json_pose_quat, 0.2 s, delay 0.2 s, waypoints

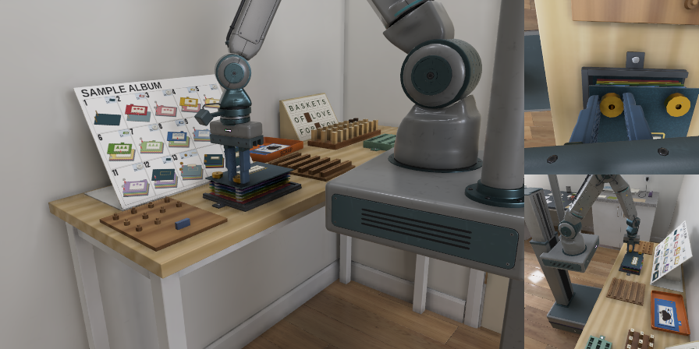R 430 141 68, 1 -1 -100, 100 3 1, 25. Base. Camera -169 797 338, 60 -74 -29, -78 -62 -4
{"arm": {"position": [0.430, 0.141, 0.068], "rotation": [0.005, 0.696, 0.718, 0.000], "gripper": 0.025}, "base": [0.000, 0.000, 0.000]}

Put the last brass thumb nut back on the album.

{"arm": {"position": [0.429, 0.142, 0.068], "rotation": [0.005, 0.955, 0.297, 0.002], "gripper": 0.015}}
